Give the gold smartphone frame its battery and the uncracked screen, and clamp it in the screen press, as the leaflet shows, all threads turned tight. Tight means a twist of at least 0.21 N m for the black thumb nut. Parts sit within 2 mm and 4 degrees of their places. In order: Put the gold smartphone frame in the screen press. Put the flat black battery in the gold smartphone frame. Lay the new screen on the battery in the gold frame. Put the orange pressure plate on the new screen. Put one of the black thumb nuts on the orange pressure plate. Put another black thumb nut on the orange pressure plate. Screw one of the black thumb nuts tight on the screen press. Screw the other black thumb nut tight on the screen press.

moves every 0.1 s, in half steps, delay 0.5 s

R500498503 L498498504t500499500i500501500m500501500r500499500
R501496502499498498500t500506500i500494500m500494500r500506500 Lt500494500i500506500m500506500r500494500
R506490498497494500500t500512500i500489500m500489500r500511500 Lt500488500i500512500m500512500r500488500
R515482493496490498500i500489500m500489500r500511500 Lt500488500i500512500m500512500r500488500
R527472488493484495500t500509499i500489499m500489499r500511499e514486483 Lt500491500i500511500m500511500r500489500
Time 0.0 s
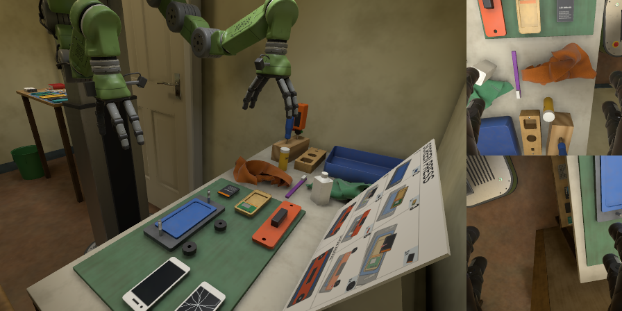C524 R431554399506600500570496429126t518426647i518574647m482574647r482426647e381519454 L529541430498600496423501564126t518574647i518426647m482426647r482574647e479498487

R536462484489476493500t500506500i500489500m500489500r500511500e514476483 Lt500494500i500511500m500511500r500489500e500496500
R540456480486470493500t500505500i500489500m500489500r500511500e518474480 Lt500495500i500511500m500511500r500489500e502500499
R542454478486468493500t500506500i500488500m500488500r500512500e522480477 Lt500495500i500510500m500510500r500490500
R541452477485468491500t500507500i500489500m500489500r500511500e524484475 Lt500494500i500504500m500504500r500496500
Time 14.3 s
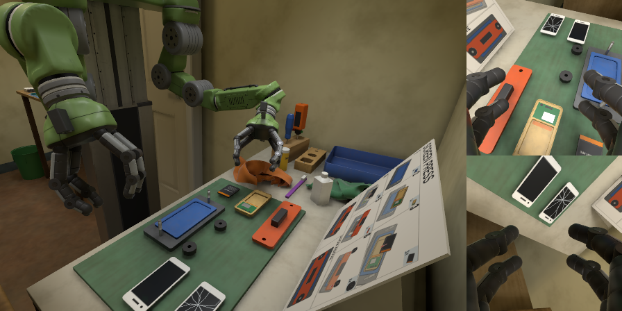C524 R455555332539588474592465518049t518467646i518532647m482532647r482467647e403546403 L518569398476554419404500528076t518546647i518454647m482454647r482546647e470543492

Re502498499 L501514504503508497500t500501501i500497501m500497501r500503501e514518491
hold
hold
L498498501
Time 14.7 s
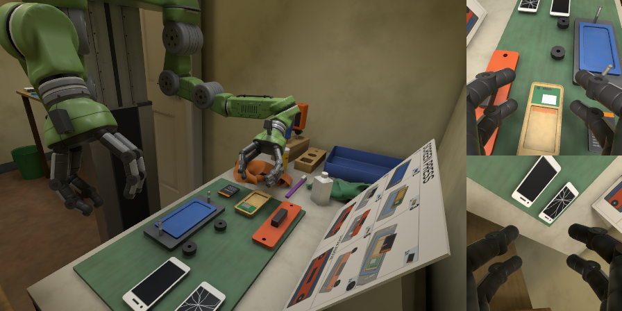C524 R456555332539588474592465518049t518467646i518532647m482532647r482467647e403546403 L520582400459559430414500550058t518538646i518464646m482464646r482536646e480543486

hold
hold
hold
L498500501
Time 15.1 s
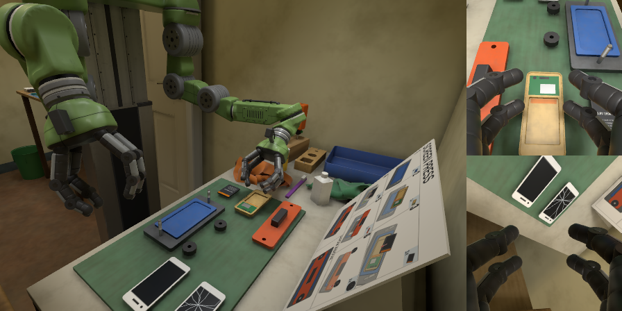C524 R456555332539588474592465518049t518467646i518532647m482532647r482467647e403546403 L520587401455561436418500558048t518533647i518469646m482469646r482531646e484545484

hold
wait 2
L498504501
L497510500498502501500
L499518498497502503500
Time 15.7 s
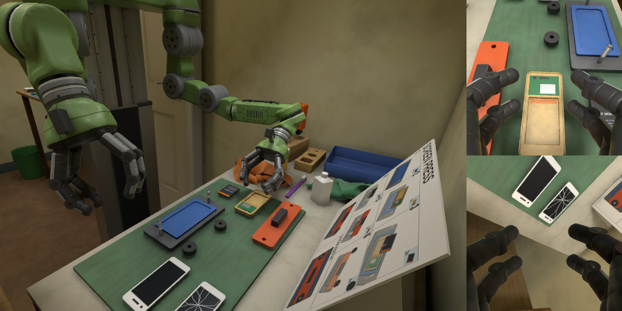C524 R456555332539588474592465518049t518467646i518532647m482532647r482467647e403546403 L520587401455562436418500557051t518534647i518466647m482466647r482534647e484545484

L499524498494500502500
L498528501
L497526503498500501500
L498518501
L498514501
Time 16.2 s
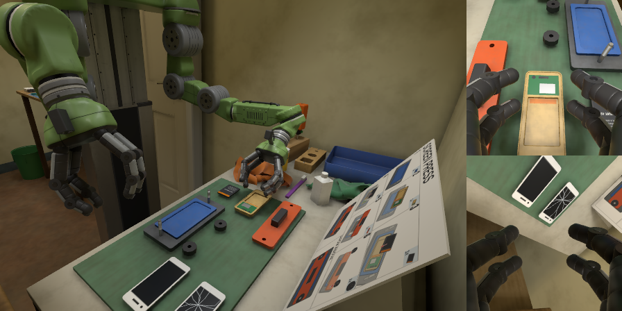C524 R456555332539588474592465518049t518467646i518532647m482532647r482467647e403546403 L520589401453561435419500558051t518534647i518466647m482466647r482534647e485546483

hold
Lt500497500i500503500m500503500r500497500
L498498501503500497500t500494500i500505500m500501500r500495500
L498498501506500495500i500505500r500495500
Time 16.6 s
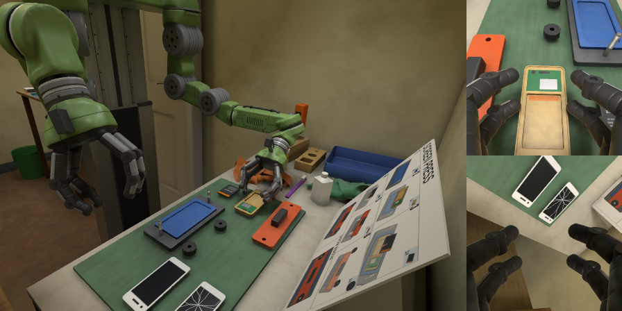C524 R456555332539588474592465518049t518467646i518532647m482532647r482467647e403546403 L520595400453559434419500558052t518534647i518466647m482466647r482534647e485548483

Lt500494500i500505500r500500499
Lt500497499i500504499m500505499r500496499
L500500500t500494498i500509498m500511498r500490498
Lt500491497i500514496m500517496r500484496
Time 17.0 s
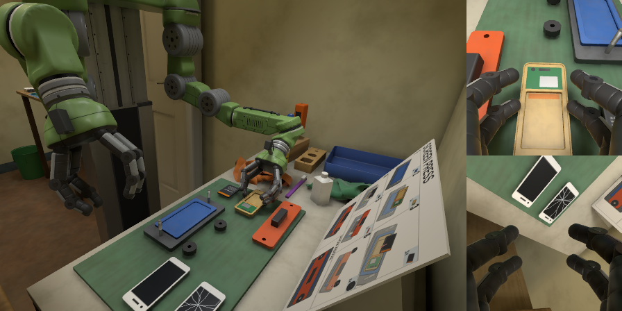C524 R456555332539588474592465518049t518467646i518532647m482532647r482467647e403546403 L520596400453559434419500558049t518533647i518467647m482467647r482533647e485549483

L498500501t500490497i500514496m500516496r500483496
Lt500494498m500516496
L498496501t500507502i500491503m500505500r500496500
L498492501t500509503r500495500
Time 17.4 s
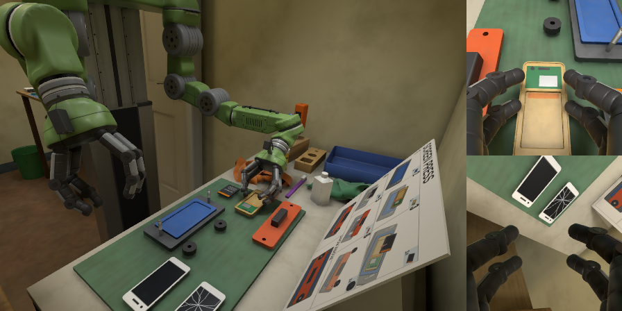C524 R456555332539588474592465518049t518467646i518532647m482532647r482467647e403546403 L520596400454562436419500558035t518525646i518474646m482470646r482530646e485548483

L498484501m500506500r500494500
L498478501m500507500
L497476503m500508499r500493499
L497470503m500509499r500492499
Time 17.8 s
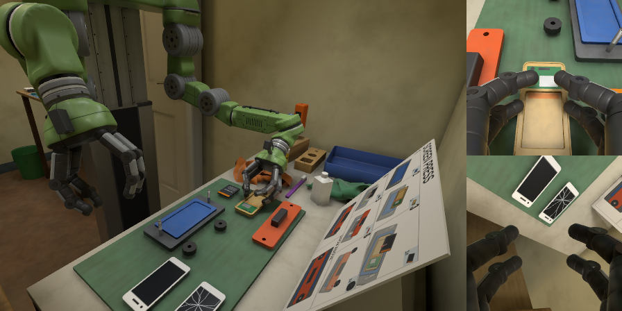C524 R456555332539588474592465518049t518467646i518532647m482532647r482467647e403546403 L520596400454562436419500558016t518518644i518486643m482470646r482529646e485548483

L490452498
L480438491m500510498r500490498
L451450478
L425470466m500511497r500489497
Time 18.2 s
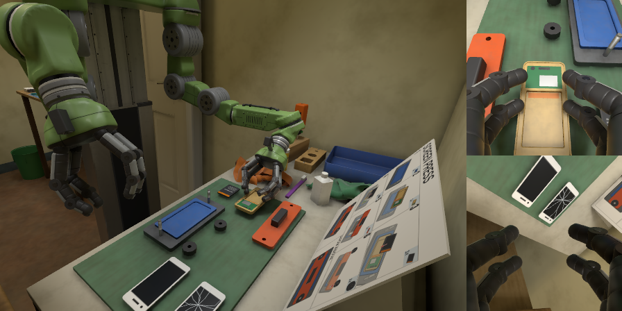C524 R456555332539588474592465518049t518467646i518532647m482532647r482467647e403546403 L520592400454562436419500558034t518525646i518475646m482470648r482530647e484547483

L411486462r500488497
L409494461m500512497
L409498459m500513496r500487496
L409500459r500486496
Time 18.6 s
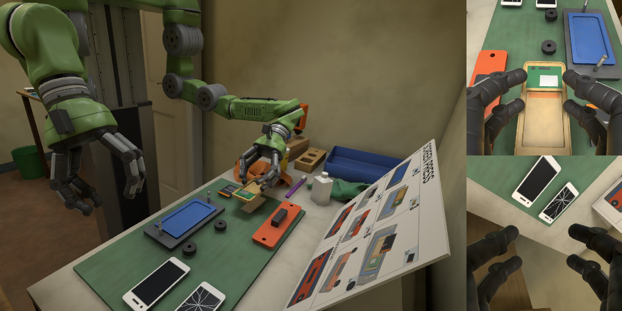C524 R456555332539588474592465518049t518467646i518532647m482532647r482467647e403546403 L517582399455562436418500558035t518526646i518475647m482471648r482530648e483544484

L410500460m500514496r500485496
L413506463498502501500m500515496
L429522470m500516495r500484495
L451538481r500483495
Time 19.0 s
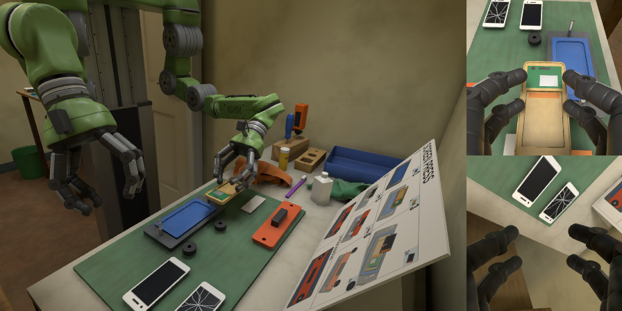C524 R455555332539588474592465518049t518467646i518532647m482532647r482467647e403546403 L496580389455562436419500558035t518526646i518475647m482471648r482530648e471545485

L477538491m500517495
L493530498m500518495r500482495
L500516503m500518494
Lm500519494r500481494
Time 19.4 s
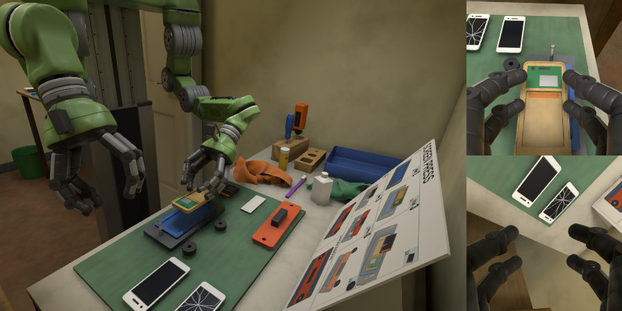C524 R455555332539588474592465518049t518467646i518532647m482532647r482467647e403546403 L479581381454562436419500559035t518526646i518475647m482471648r482530647e466547486

L500498503m500520494r500480494
hold
Lm500521493r500479493
Lm500522493r500478493
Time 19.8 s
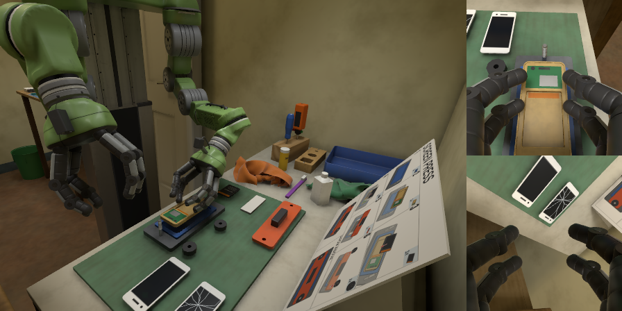C524 R456555332539588474592465518049t518467646i518532647m482532647r482467647e403546403 L475589379454561436419500559035t518526646i518475647m482470647r482529647e464550486

hold
L500496503m500523492r500477492
Lm500524492r500476492
hold
Lm500525491r500475491
Lm500526491r500474491
L500502503
L500506503502500499500m500527490r500473490
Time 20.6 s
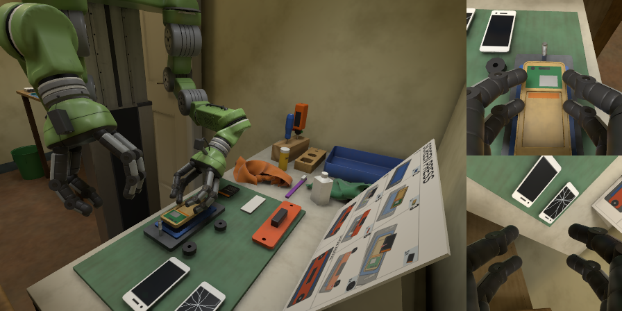C524 R456555332539588474592465518049t518467646i518532647m482532647r482467647e403546403 L475589379454561436419500559035t518526646i518475647m482470647r482529647e464550486

L501510504
L501512504m500528490r500472489
L501512504m500529489r500471489
L500508503
L500506503m500530489r500470488
L498506501m500531488
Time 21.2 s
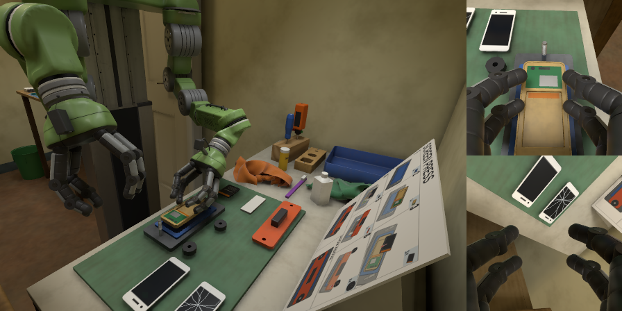C524 R456555332539588474592465518049t518467646i518532647m482532647r482467647e403546403 L475590379454562437419500559035t518526646i518475647m482470647r482529647e464550486

L500504500t500507500i500493500m500525490r500475489
L498502501t500512500i500487500m500519492r500481491
L498500501t500513500i500486500m500515493r500485492
L497500500m500513494r500487494
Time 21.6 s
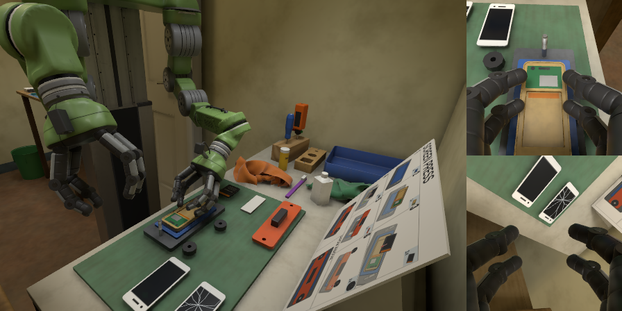C524 R456555332539588474592465518049t518467646i518532647m482532647r482467647e403546403 L475592380454562437419500559035t518526646i518475647m482470647r482529647e464551486

Lm500511495r500488495
L498500501m500510496r500490497
Lm500508497r500492498
Lm500506498r500494499
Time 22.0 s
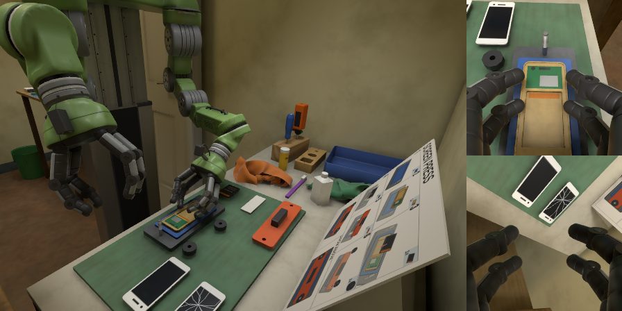C524 R456555332539588474592465518049t518467646i518532647m482532647r482467647e403546403 L475593380454562437419500559051t518534646i518467647m482470646r482530646e464551486

Lm500505499r500495499
Lm500503500r500497500
Lm500501501r500499501
Lm500499501r500501501
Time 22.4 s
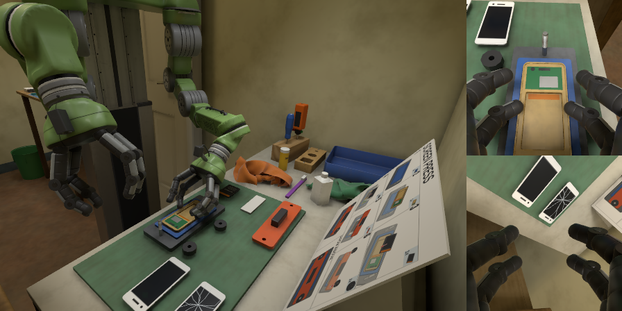C524 R456555332539588474592465518049t518467646i518532647m482532647r482467647e403546403 L475594379454562437419500559063t518539646i518460647m482470644r482530644e464551485

Lm500497501r500503501
Lm500494501r500506501
Lm500492501r500508501
Lm500493501r500507501
hold
L500492503
L500478503
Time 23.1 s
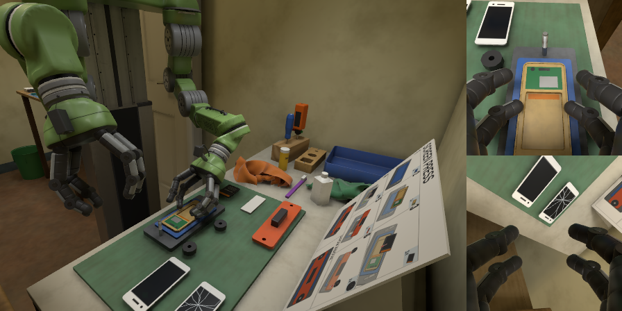C524 R455555332539588474592465518049t518467646i518532647m482532647r482467647e403546403 L475593379454562437419500559063t518540646i518460647m482468645r482532645e464551485

L504458507t500494500i500506500m500506500r500494500
L510436515t500489500i500511500m500512500r500488500
L525436536t500488500i500512500m500512500
L545458564502500499500t500497499i500505499m500504499r500496499
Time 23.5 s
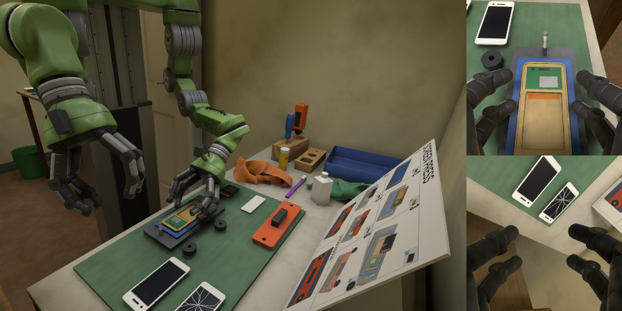C524 R456555332539588474592465518049t518467646i518532647m482532647r482467647e403546403 L475593379454562437419500559063t518540646i518460647m482461646r482539647e464551485

L559482584t500493499i500510498m500510498r500490498
L564494590503502500500t500500501i500501500m500501500r500499500
L564500590503502500500t500496500i500505500m500506500r500494500
L567500590t500501500i500499501m500498501r500502501
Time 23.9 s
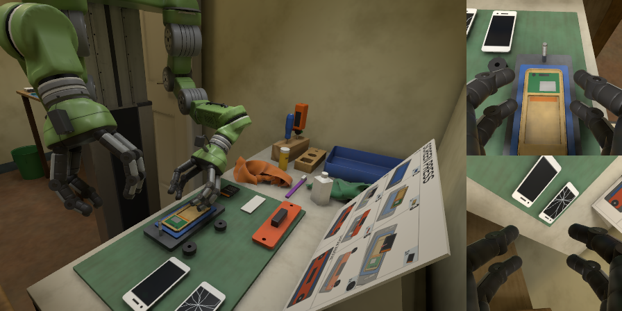C524 R456555332539588474592465518049t518467646i518532647m482532647r482467647e403546403 L476585381454562436419500558054t518535647i518464647m482465647r482535647e464549486

L560512583502500499500
L549530569503500497500
L531540547
L515538524
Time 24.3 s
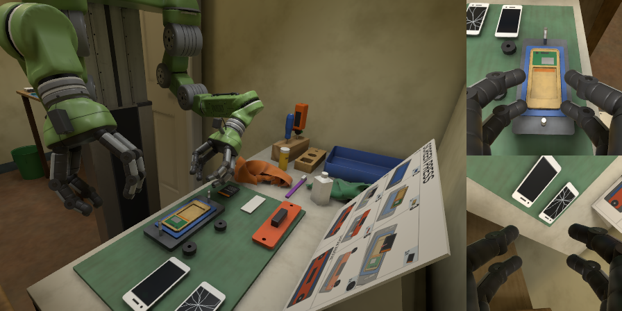C524 R455555332539588474592465518049t518467646i518532647m482532647r482467647e403546403 L487580396455563437419500558036t518526646i518474645m482475645r482525646e464546492

L505528509
L500512503
hold
hold
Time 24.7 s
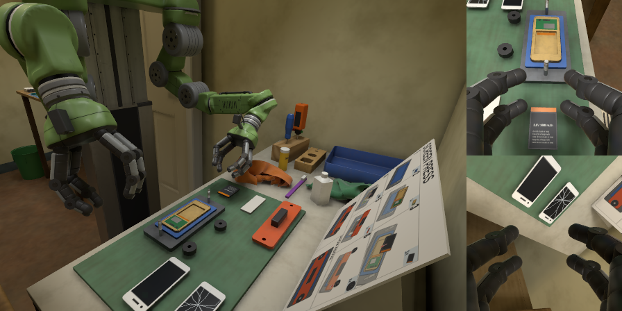C524 R456555332539588474592465518049t518467646i518532647m482532647r482467647e403546403 L501583414455564437419500558037t518527646i518474646m482473646r482527646e465545496

hold
L500504503498500501500
Re500498500 L500510503e503514500
L501518504497500503500
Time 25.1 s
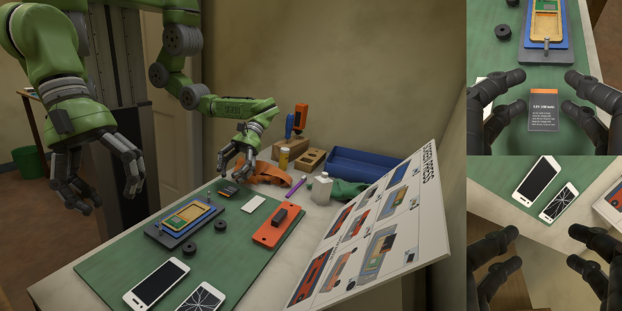C524 R456555332539588474592465518049t518467646i518532647m482532647r482467647e403546403 L502588416455564438419500558038t518527646i518474646m482473646r482527646e465547496

L501526504497500503500
L500526503497500503500
L500524503
L500520503
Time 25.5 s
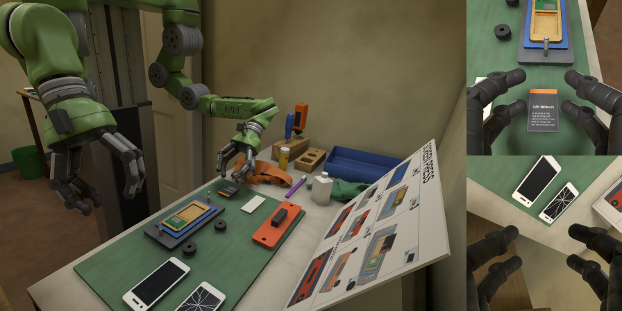C524 R456555332539588474592465518049t518467646i518532647m482532647r482467647e403546403 L502589416455564438419500558038t518527646i518474646m482473646r482527646e465548496

L498514501499498498500
L498506501
Lt500498500i500502500m500502500r500497500
L498500501503500497500t500496500i500504500m500504500r500495500
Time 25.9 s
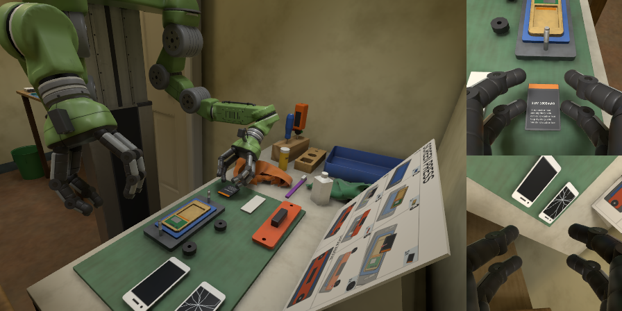C524 R456555332539588474592465518049t518467646i518532647m482532647r482467647e403546403 L502594416454562436419499559038t518527646i518474646m482473646r482527646e466550496

L498500501505500496500
L498498501505500496500t500496500i500504500m500504500r500496500
Lt500496500i500503500m500504500r500497500
Lt500498500i500505499m500505499r500495499e504514499
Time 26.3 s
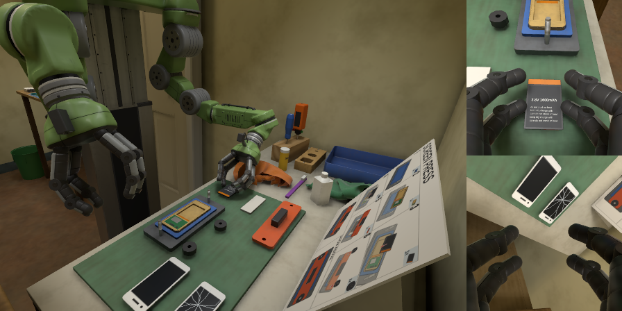C524 R456555332539588474592465518049t518467646i518532647m482532647r482467647e403546403 L502597416454562436419500558038t518527646i518474646m482473646r482527646e465551497

Lt500495499i500509497m500510497r500490497
Lt500493497i500513495m500515494r500484494
Lt500493497
L498496501i500506498m500515495
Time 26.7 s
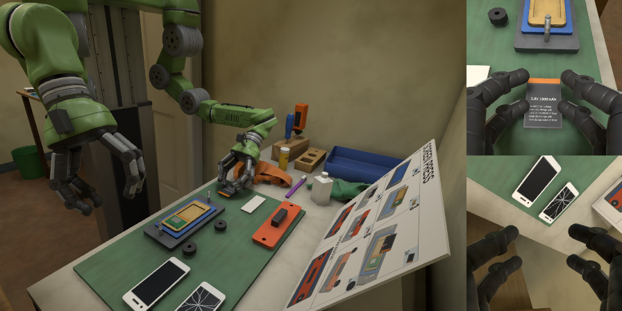C524 R456555332539588474592465518049t518467646i518532647m482532647r482467647e403546403 L502597416456565438419500558029t518523646i518478646m482477647r482523647e465551496

L498492501t500499500
L498484501
L498478501t500507503i500488505m500503500r500498500
Re500498500 L498474501m500504500e502500499
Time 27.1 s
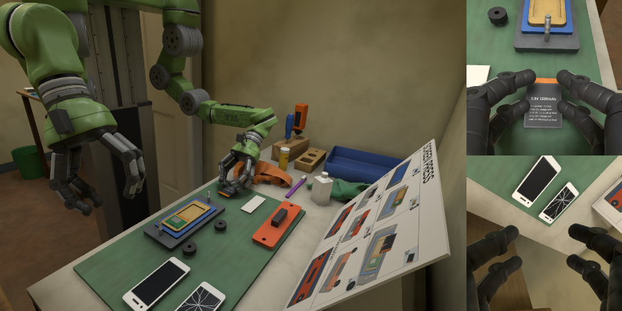C524 R456555332539588474592465518049t518467646i518532647m482532647r482467647e403546403 L502597416456565438419500558016t518518645i518486644m482477647r482523647e465552496

L499468498r500497500
L495448494m500505500
L486434483r500496499
L467446460m500505499r500495499
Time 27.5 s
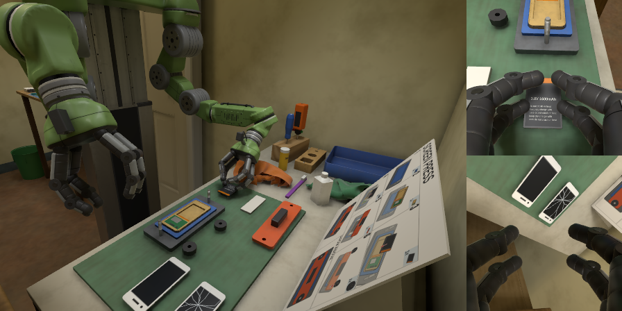C524 R456555332539588474592465518049t518467646i518532647m482532647r482467647e403546403 L502595416456565438419500558007t518514644i518492642m482477647r482522647e465551497

L449466435
L439486420m500506498r500494499
L438494416498500501500r500494498
L438500416r500493498
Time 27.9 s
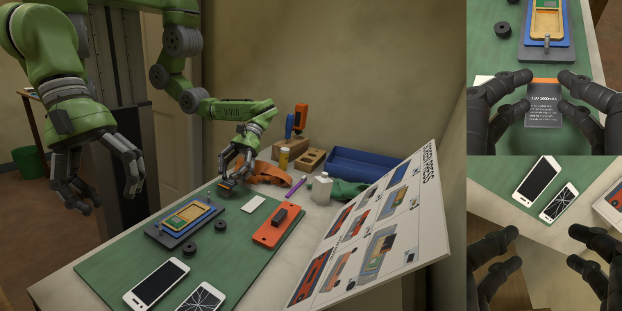C524 R456555332539588474592465518049t518467646i518532647m482532647r482467647e403546403 L501586415456565438419501558024t518521646i518480647m482478648r482523647e464548496

L439504420m500506498
L449524435m500507498r500492498
L464540457m500507497r500492497
L482542478m500508497
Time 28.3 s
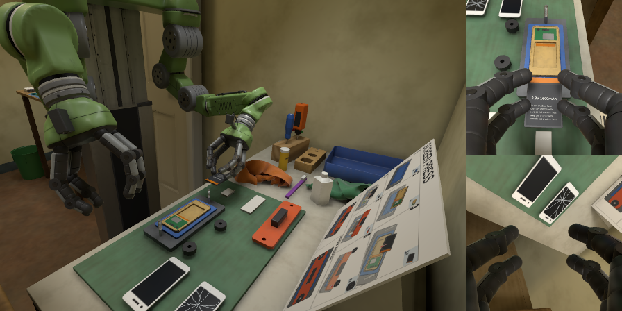C524 R455555332539588474592465518049t518467646i518532647m482532647r482467647e403546403 L490580400456565438419500558025t518521646i518480647m482478648r482523648e464548493

L495532494r500491497
L498518501m500509497
L500508503r500490497
L500500503500500500500m500510497
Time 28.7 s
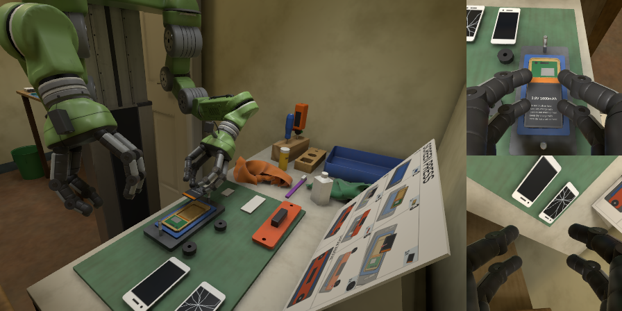C524 R456555332539588474592465518049t518467646i518532647m482532647r482467647e403546403 L480582386455565438419500558025t518521646i518480647m482478648r482523647e464549488

hold
Lm500511496r500489496
hold
L500500503
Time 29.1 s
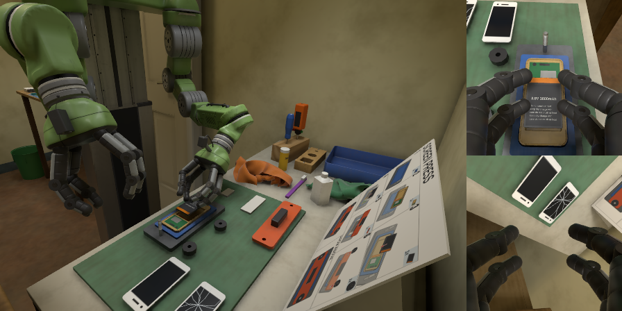C524 R456555332539588474592465518049t518467646i518532647m482532647r482467647e403546403 L478589383455564438419500558025t518521646i518480647m482477647r482523647e464552487

L500504503m500512496r500488496
L500508503
L500510503m500513496r500487496
L500510503502498499500
L498510501r500486496
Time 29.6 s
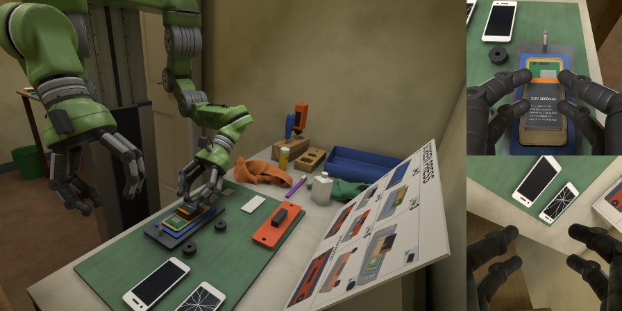C524 R456555332539588474592465518049t518467646i518532647m482532647r482467647e403546403 L478589383455564438419500558025t518521646i518480647m482477647r482523647e464552487

L498508501m500514496
L500506503m500514495
L500504503t500504501i500496500m500511496r500489496
L498504501t500509500i500490500m500505496r500496496
